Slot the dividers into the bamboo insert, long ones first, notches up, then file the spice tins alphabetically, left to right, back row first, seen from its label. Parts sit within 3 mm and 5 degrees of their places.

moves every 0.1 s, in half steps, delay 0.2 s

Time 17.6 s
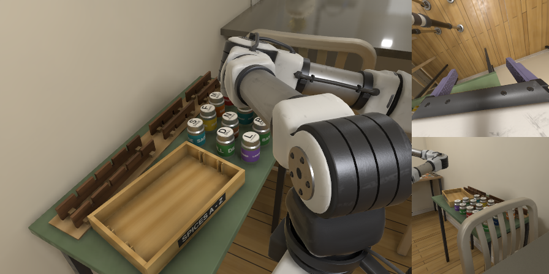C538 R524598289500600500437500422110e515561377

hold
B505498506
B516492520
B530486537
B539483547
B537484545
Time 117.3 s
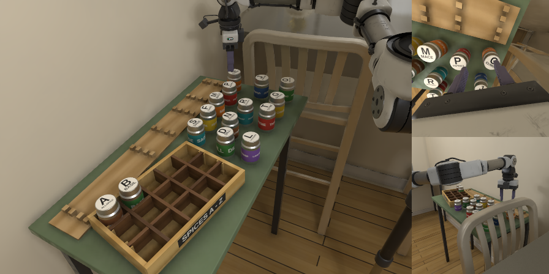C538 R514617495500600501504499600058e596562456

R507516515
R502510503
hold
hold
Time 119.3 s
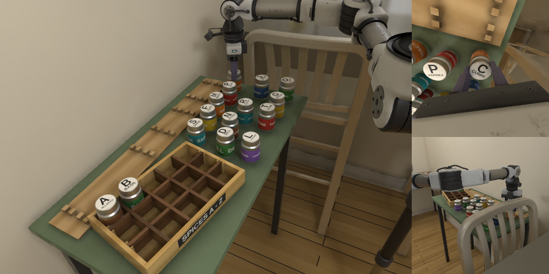C538 R517630501500600502503498600043e596568457

R500440500
R499416498
R494402487
R487404471
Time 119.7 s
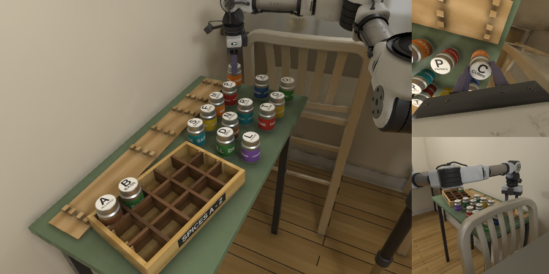C538 R517621501500600502504498600043e596565457

R474424443500498500500
R462450420500496500500e492478495
R455476408e489488497
R452492403497496499500
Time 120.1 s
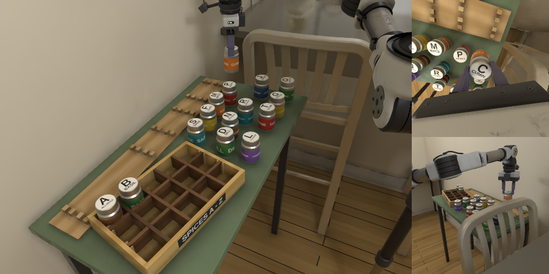C538 R513604492500600502503498600043e595556455

R452498400
R452500400500496500500
R452500400
R452500400498498501500
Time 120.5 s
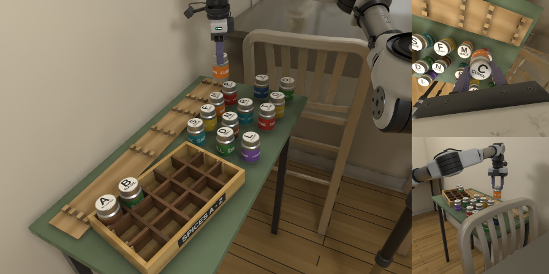C538 R503602472501600501500499600043e592553454

R452500400498496501500
R452500400
R452498400500496500500
R452498400
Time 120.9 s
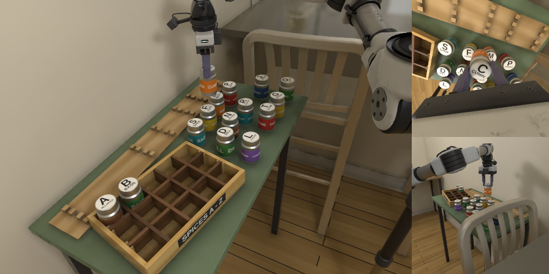C538 R493602451500600501498499600043e585551454

R451500401498496501500
R452500400
R452500400498496501500
R452498400
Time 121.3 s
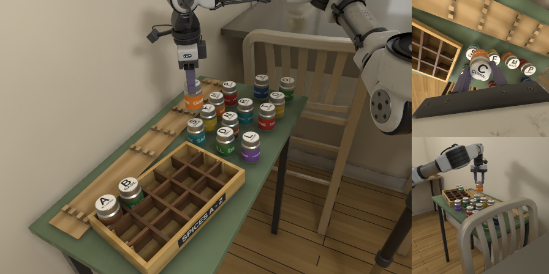C538 R483602430500600501495499600043e573549452

R452500400500496500500
R452500400
R452500400500496500500e420514469
R453500402e418530471
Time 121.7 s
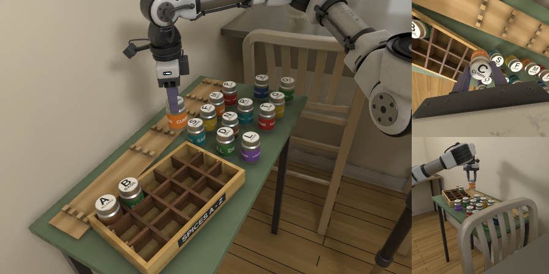C538 R473602409500600501493499600043e558547447

R455502408498498501500e424522465
R460504416e435506460
R468508433e447502464
R475512448
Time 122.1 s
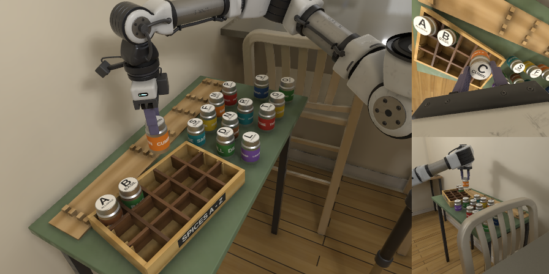C538 R464603389500600500491500600043e541550440

R486516469
R493514485
R498508497
R499502498
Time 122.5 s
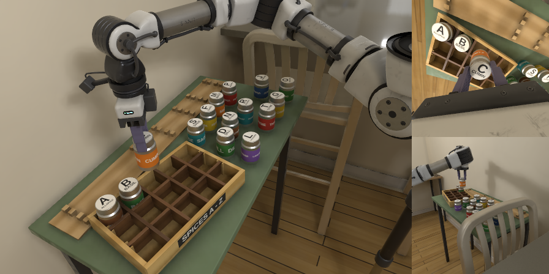C538 R460605379500600500491500600043e532551434

hold
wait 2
R501512502
R500528500
R500542500
